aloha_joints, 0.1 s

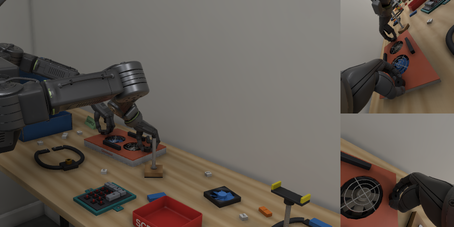R joints 98 11 -122 86 60 -65 106, 589 -28 43, -1 0 -100, 96 -29 0, 19, tips 14 24 104, 20 55 105, 5 55 105, -8 34 52, -18 33 47. L joints 89 54 -109 92 110 -39 -37, 544 206 43, -1 2 -100, -47 88 2, 19, tips 13 -24 104, 20 -55 105, 6 -56 105, -8 -34 53, -18 -33 48. Torso joints 671. Base. Camera -202 -1167 629, 59 75 -31, 79 -61 3
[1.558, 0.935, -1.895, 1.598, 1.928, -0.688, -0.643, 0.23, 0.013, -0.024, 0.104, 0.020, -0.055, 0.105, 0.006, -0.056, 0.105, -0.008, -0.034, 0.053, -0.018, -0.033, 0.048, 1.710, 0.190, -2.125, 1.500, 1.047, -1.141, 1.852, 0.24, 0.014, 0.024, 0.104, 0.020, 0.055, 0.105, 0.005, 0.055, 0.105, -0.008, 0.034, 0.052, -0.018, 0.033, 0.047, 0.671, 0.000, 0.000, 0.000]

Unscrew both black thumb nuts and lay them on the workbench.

[1.653, 0.964, -2.031, 1.793, 1.292, -0.563, 0.371, 0.05, 0.014, -0.037, 0.100, 0.018, -0.046, 0.103, 0.005, -0.049, 0.103, -0.008, -0.034, 0.052, -0.017, -0.033, 0.047, 1.718, 0.301, -2.132, 1.576, 0.967, -0.891, 1.551, 0.06, 0.013, 0.035, 0.101, 0.019, 0.050, 0.103, 0.005, 0.049, 0.103, -0.008, 0.034, 0.050, -0.017, 0.033, 0.046, 0.672, 0.000, 0.000, 0.000]
